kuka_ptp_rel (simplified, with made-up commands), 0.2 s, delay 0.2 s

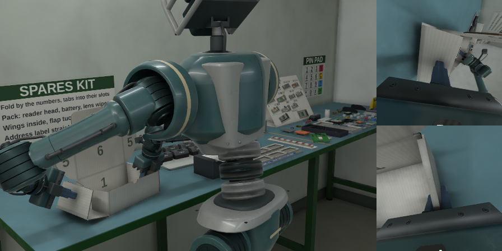R joints 43 32 -72 113 -149 89 -109, 418 -102 822, 35 -1 -94, 0 -100 1, 9. L joints 47 64 -72 93 134 -55 -3, 420 204 879, 1 -84 -54, 0 -54 84, 0. Torso joints 424. Base. Camera -562 891 1346, 60 -77 -22, -79 -61 -2

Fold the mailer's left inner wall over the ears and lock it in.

R: GRIP(7.4)
L: PTP_REL {A1 1.86, A2 1.01, A3 -1.57, A4 0.28, A5 -4.96, A6 -0.20, A7 3.20}
L: GRIP(0.2)
